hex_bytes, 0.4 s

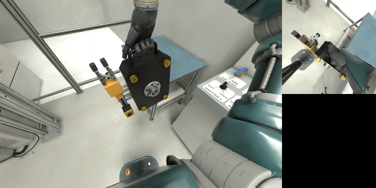R 9 183 267, 25 80 -54, -40 59 70, 0, tips 55 100 78, 23 51 64, 5 47 59, -12 45 56, -28 42 59. Base. Head -17 52. Camera 1420, 0 79 61, 100 0 0

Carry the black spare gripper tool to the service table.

80280A7FD800800800FFF800800800800800800800800800800800800800800800CD49296C9800800
